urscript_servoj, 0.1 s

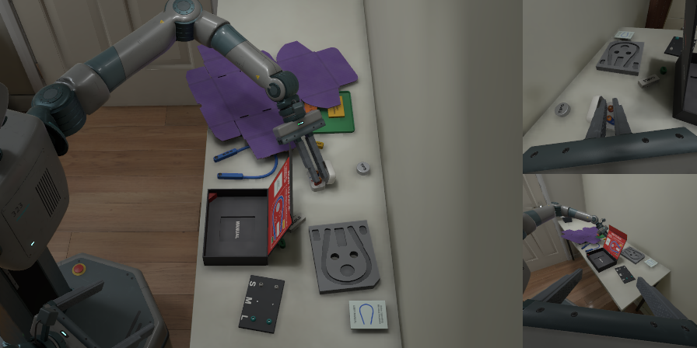R joints 60 59 -12 124 -64 82 1, 476 -220 318, 27 81 -52, 93 -36 -8, 128. L joints 97 70 -108 95 -65 34 -32, 703 401 41, 55 -49 -67, -66 -75 0, 14. Torso joints 577. Base. Camera 964 -679 1531, -22 56 -80, 95 32 -4
servoj([1.0525, 1.0223, -0.2153, 2.1690, -1.1198, 1.4279, 0.0122]) # right
rq_move(0) # right
servoj([1.6995, 1.2293, -1.8923, 1.6606, -1.1376, 0.5934, -0.5537]) # left
rq_move(227) # left
set_torso([0.577])
set_base([0.000, 0.000, 0.0000])

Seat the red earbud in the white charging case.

servoj([1.7116, 1.2321, -1.8920, 1.6675, -1.1446, 0.6026, -0.5404]) # left
rq_move(205) # left
set_base([0.000, 0.000, -0.0002])
